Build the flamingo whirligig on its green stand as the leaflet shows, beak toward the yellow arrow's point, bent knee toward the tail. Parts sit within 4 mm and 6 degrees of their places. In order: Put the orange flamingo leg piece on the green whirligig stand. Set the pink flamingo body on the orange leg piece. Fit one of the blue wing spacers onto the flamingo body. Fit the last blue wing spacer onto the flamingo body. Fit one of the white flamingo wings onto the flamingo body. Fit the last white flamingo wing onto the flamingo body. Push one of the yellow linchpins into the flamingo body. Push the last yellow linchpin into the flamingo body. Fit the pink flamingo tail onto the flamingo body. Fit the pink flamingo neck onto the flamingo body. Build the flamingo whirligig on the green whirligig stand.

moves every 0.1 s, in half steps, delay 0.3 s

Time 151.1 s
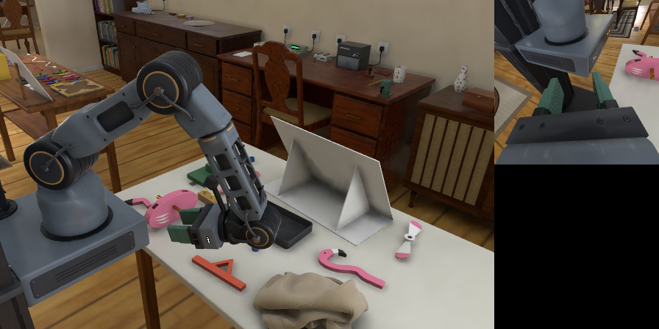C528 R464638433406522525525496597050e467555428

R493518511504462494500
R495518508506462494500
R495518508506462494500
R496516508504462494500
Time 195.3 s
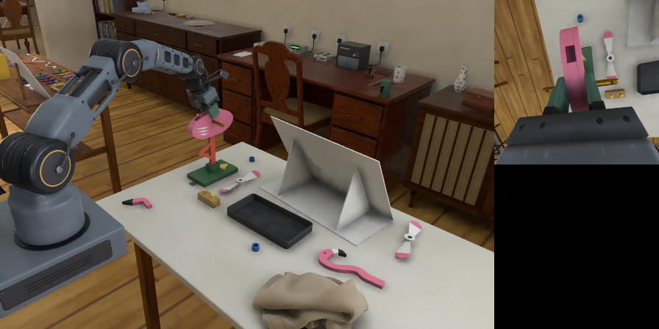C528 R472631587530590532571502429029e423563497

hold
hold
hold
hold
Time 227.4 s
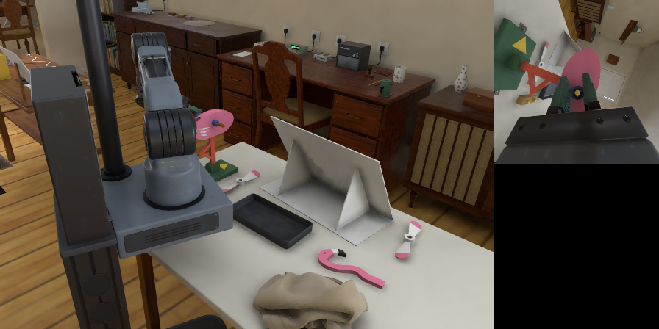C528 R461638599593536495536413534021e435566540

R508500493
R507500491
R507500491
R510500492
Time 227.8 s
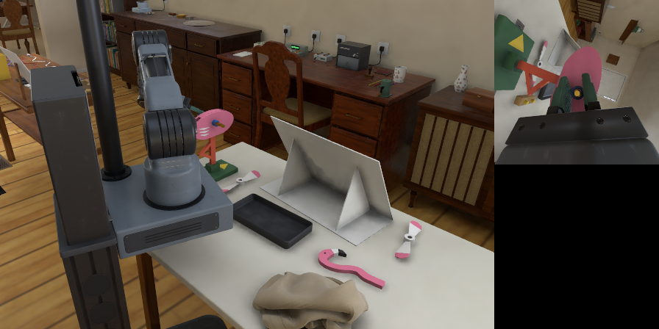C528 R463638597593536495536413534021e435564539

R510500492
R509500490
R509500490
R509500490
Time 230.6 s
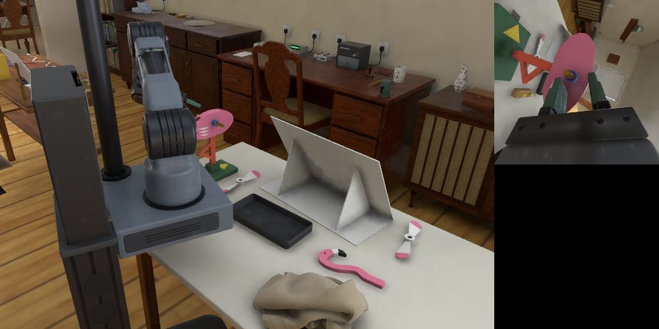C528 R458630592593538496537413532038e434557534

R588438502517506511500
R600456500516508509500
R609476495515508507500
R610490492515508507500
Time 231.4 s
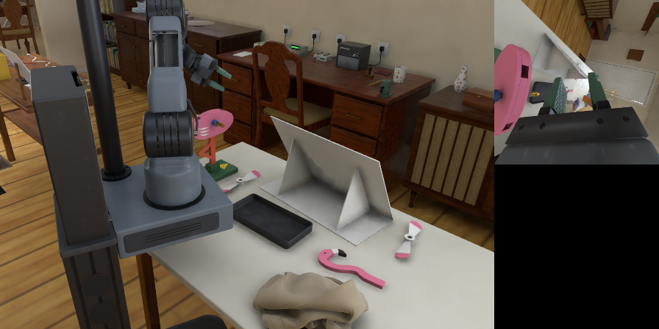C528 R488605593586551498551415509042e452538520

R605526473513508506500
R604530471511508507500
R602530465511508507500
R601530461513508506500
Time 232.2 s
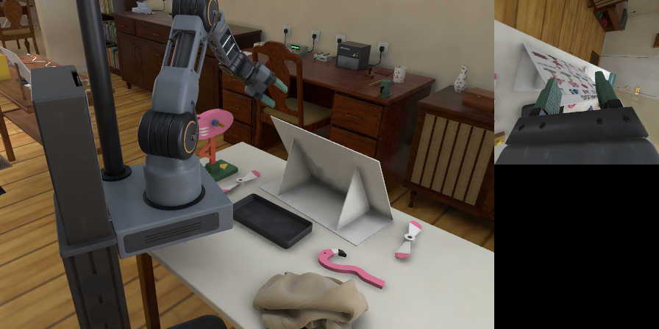C528 R534615582580559498559420487058e471537517

R596522448517506505500
R595518446517506505500
R597516444518504504500
R597514444518504504500
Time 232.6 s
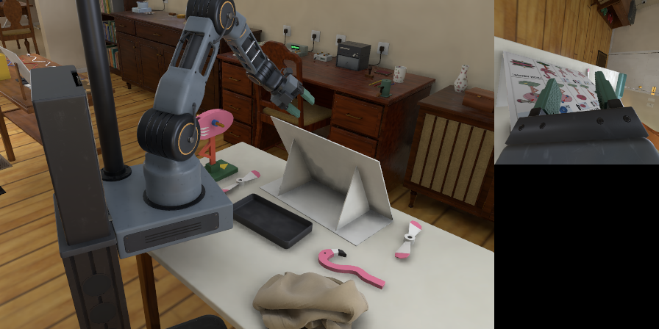C528 R555620572578563500561424476058e481538514

R596512442519504506500
R593512441520502503500
R593510439520502503500
R589508436520502503500
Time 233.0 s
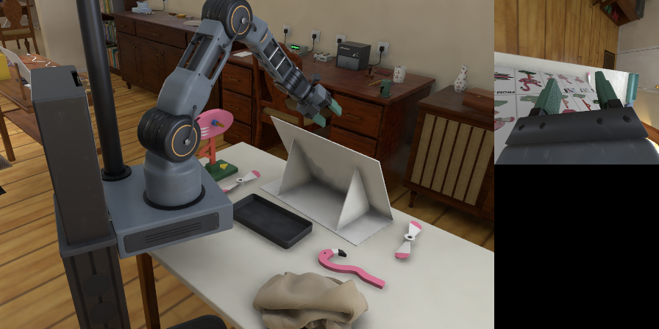C528 R575624560576565506562430464058e491539509

R591506435522502503500
R588506432522502503500
R587506428522502503500
R582506426522502503500
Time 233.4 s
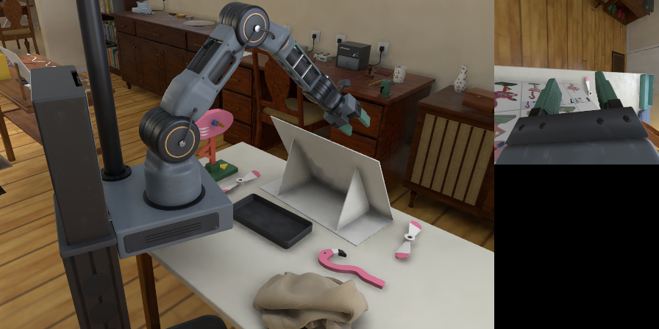C528 R594626547574565514563438454058e501543502

R578508421523502504500
R574512418523500504500
R567518414521500505500
R560526412521500505500
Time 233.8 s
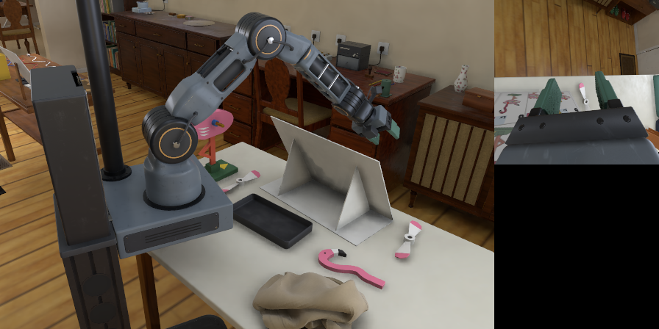C528 R612627532573564523564447444058e511548494

R548538410520500510500
R538550410521500511500
R522564415520500514500
R508576423518502515500
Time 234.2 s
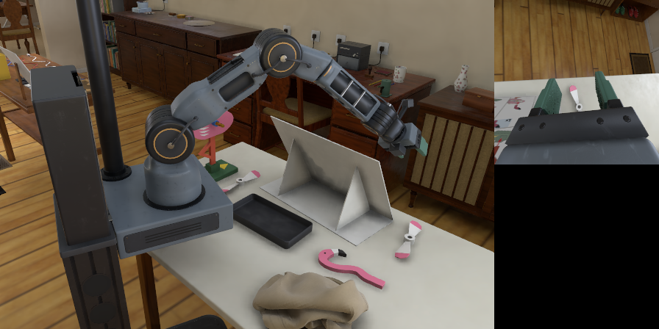C528 R626631514571563533566460436058e520555484

R493588432516500515500
R481596443515500518500
R470602458513500519500
R463600469511500519500
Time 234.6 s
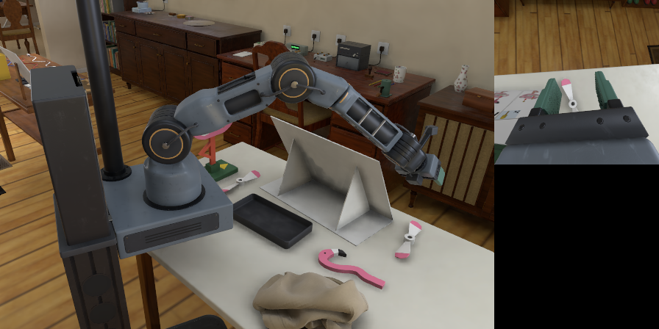C528 R631644496565564542569476431058e528567473

R461588480511500517500
R464570488507500514500
R475546494503500509500
R486524497
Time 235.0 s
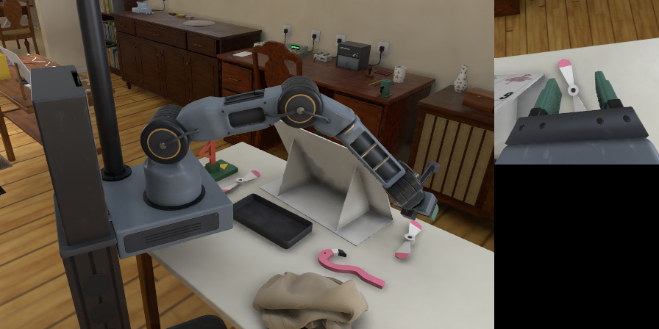C528 R626665486556567549571492430058e532578466

R496510499501500502500
hold
hold
hold
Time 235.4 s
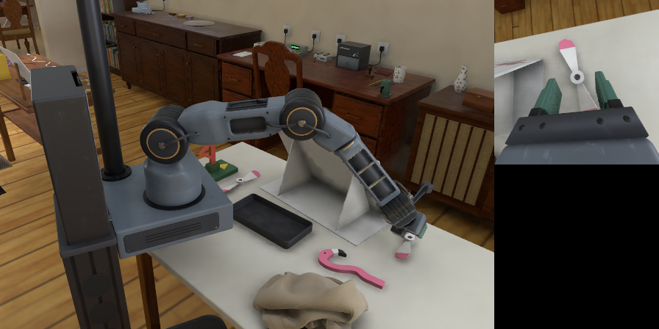C528 R620675485551569551571500430058e533584465

hold
R507506508
R515514518
R523528528
R528536530
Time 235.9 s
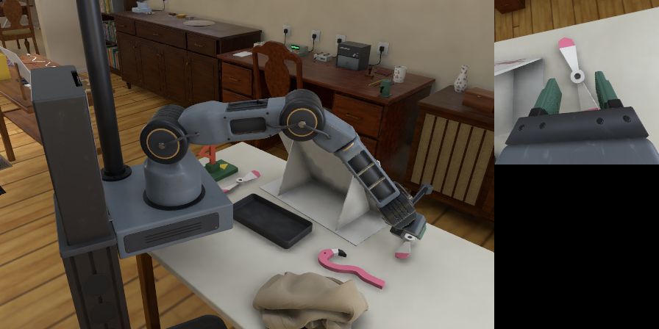C528 R620676485551569551571500430058e533584464

R522540524
R512538515
R504528505
R501514502
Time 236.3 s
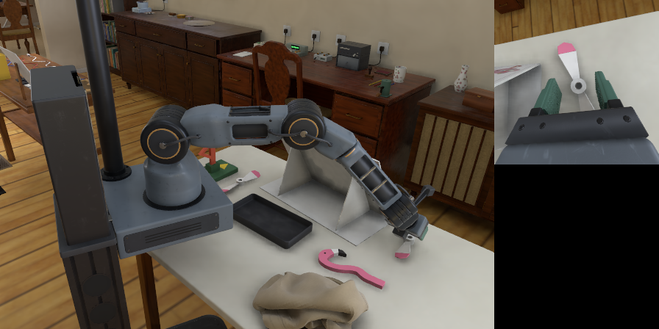C528 R625681490550569552571500430058e534592467

R500504500
hold
hold
hold
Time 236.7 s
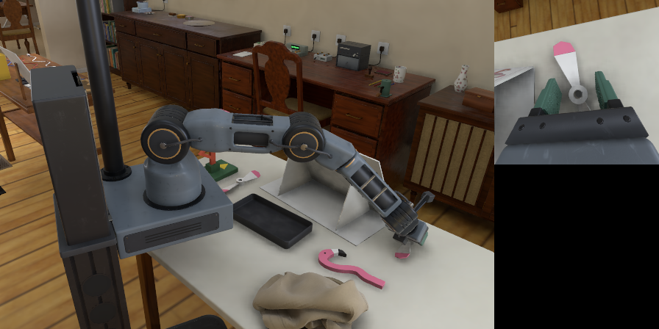C528 R626687492550569552571500430058e535599468

R500500500500502500460
R500500500500502500460
R500500500500500500460
hold
R500500500
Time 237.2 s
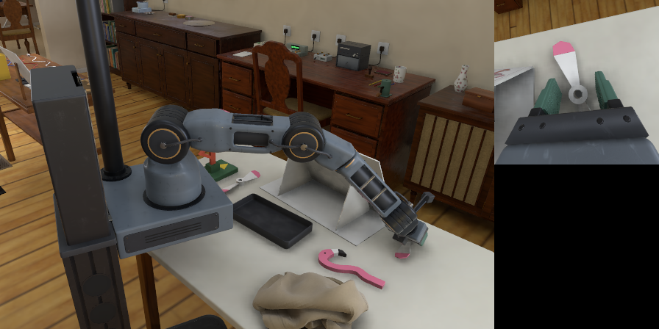C528 R626687491551569551571500429058e535599468

R500500500500500500460
R500500500500500500461
hold
hold
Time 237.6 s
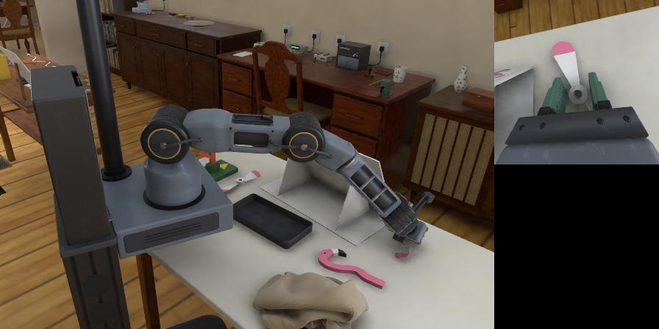C528 R626687491551569551571500429035e535599468

hold
R500492500
R500480500
R500464500
R500452500
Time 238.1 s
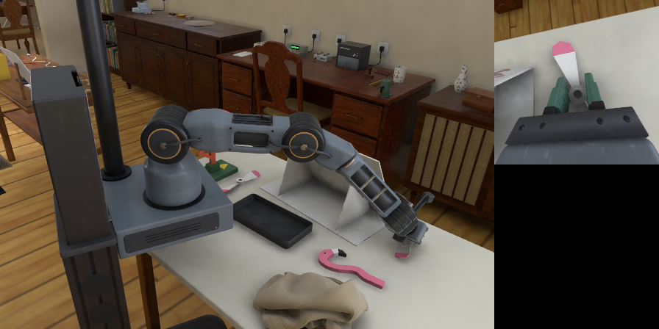C528 R626687491551569551571500429029e535599468

R500452500
R500466500
R500484500
R501494502
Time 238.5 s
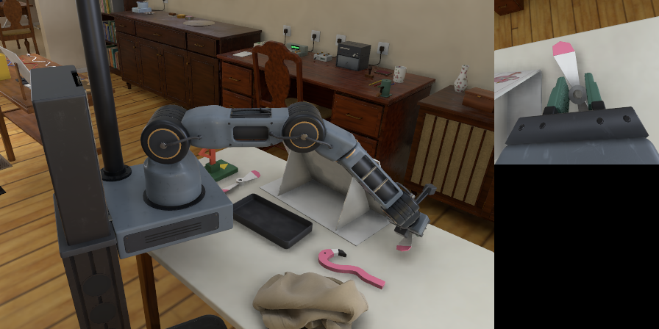C528 R626679491551569551571500429029e534593468

hold
hold
hold
R504482501499498498500
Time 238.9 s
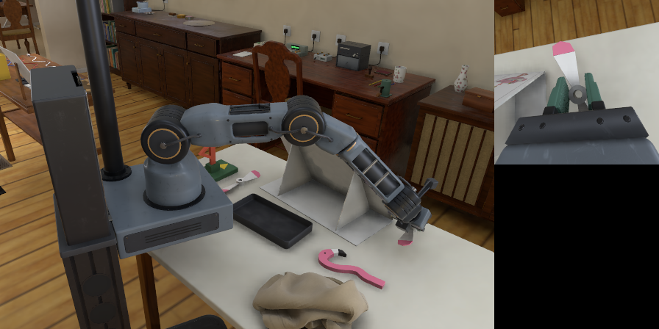C528 R626676492551569551571500429029e534589468

R511460500498498494500
R514432503495498491500
R516416509492498490500
R516400520490496489500
R513396531487498488500
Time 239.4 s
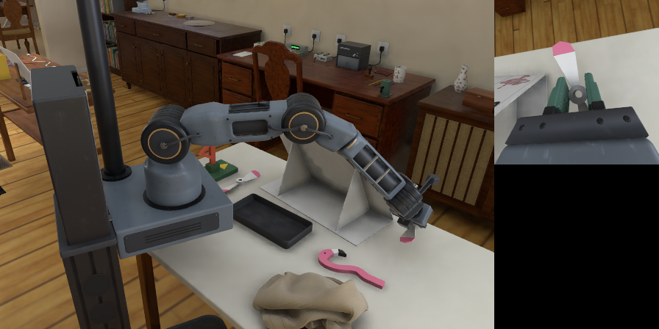C528 R627672492552569551571498430029e534587469

R504400547484500486500
R495410563484500485500
R484428578481502483500
R474448588479504484500
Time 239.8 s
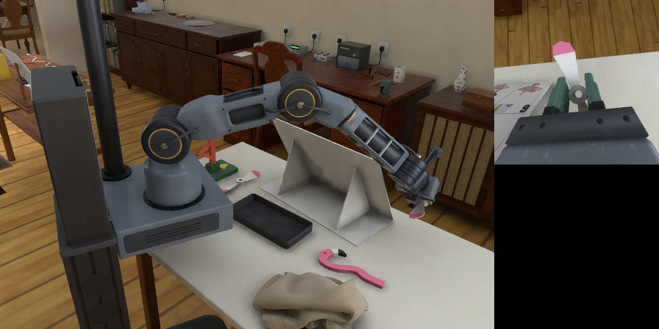C528 R630652495556568547572488432029e530573472

R465466596479504484500
R456480597480506486500
R447492596478506487500
R442498593479506489500
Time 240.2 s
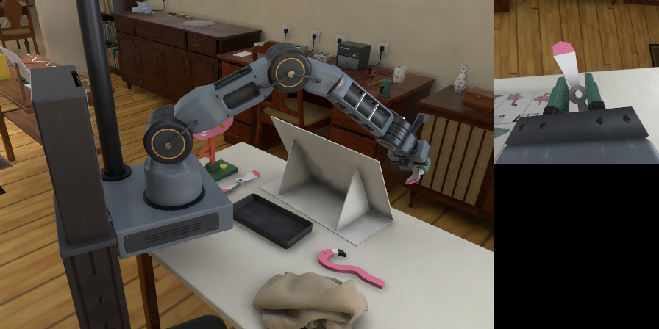C528 R627637511565567537569471433029e523560482

R437500589479506489500
R431498587479506489500
R429494585478506487500
R428490583480504486500
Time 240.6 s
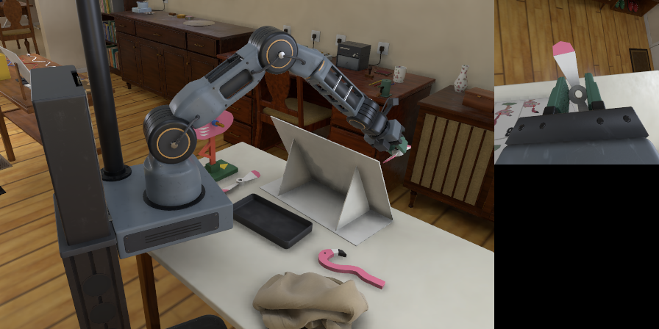C528 R617634531572565524562454436029e516554494

R427486580480504486500
R424482579482504485500
R422480577483502487500
R418480574484502486500
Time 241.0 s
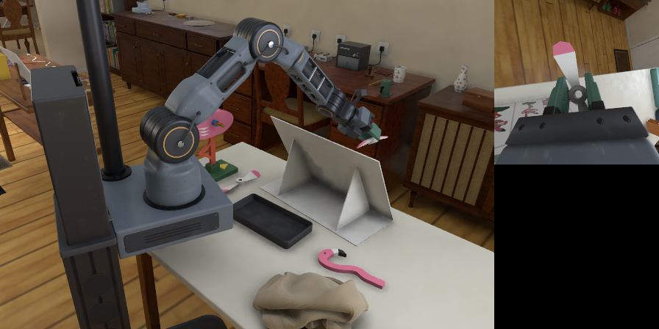C528 R603633549579560512555440442029e508551506

R418478572484502486500
R415478571484502486500
R415478569487500488500
R413480566488500490500
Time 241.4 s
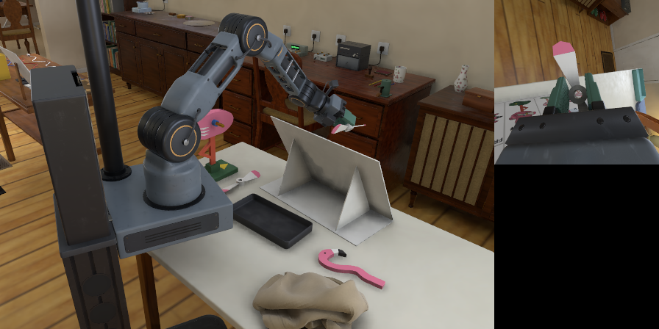C528 R586629565584553503547428449029e498550516

R412478562488500490500
R407480561489500487500
R406482557489498487500
R403484556490498489500
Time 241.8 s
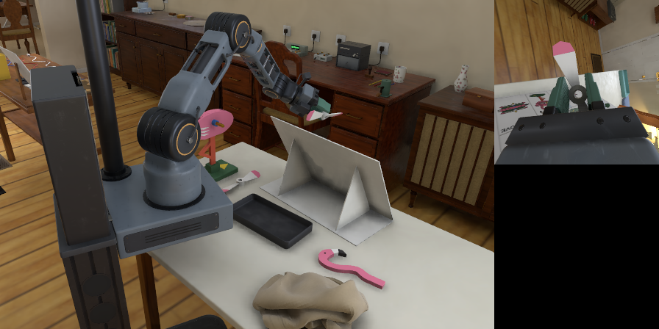C528 R568625580589546497540419457029e489550524

R402484553488498491500
R401486549488496490500
R397490544490496489500
R395494540490496489500
